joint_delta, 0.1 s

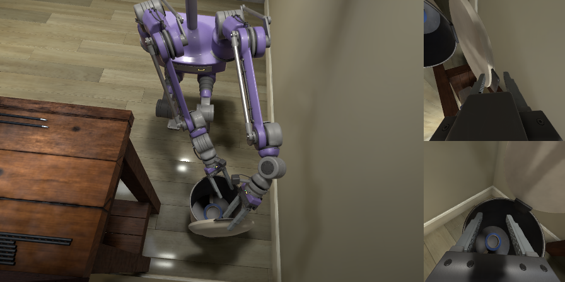R joints -28 59 135 11 27 154, 603 234 408, 61 50 -62, 66 -75 6, 55. L joints 14 49 96 50 53 63, 762 230 601, 58 -45 -68, 81 27 52, 42. Torso joints 25. Camera 918 128 1442, -47 2 -88, -8 99 7

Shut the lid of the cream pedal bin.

hold
